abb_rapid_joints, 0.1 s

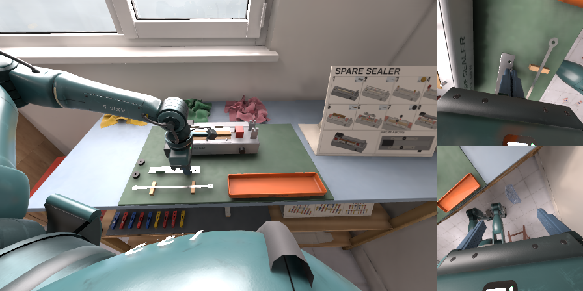R joints 143 70 -107 109 -61 115 -137, 337 -341 305, 0 1 -100, 0 -100 -1, 110. L joints 107 55 -119 126 -91 72 -1, 360 211 30, 1 0 -100, -94 -33 -1, 2. Torso joints 246. Base. Head 18 45. Camera 107 25 436, 67 22 -71, 31 -95 0
T_ROB_R: MoveAbsJ [143.1,69.7,-106.8,109.2,-60.6,114.8,-136.6], vmax, fine, tool0;
T_ROB_R: g_MoveTo 110.0;
T_ROB_L: MoveAbsJ [107.4,54.6,-119.0,126.4,-91.2,72.0,-1.4], vmax, fine, tool0;
T_ROB_L: g_MoveTo 2.0;
Set_torso [245.5];
Set_base [0.0,0.0,0.0];
Set_head [17.9,44.9];

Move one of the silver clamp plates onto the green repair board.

T_ROB_L: MoveAbsJ [106.8,54.5,-119.3,126.3,-91.9,71.6,-1.2], vmax, fine, tool0;
T_ROB_L: g_MoveTo 0.0;
Set_base [-0.1,0.1,0.0];
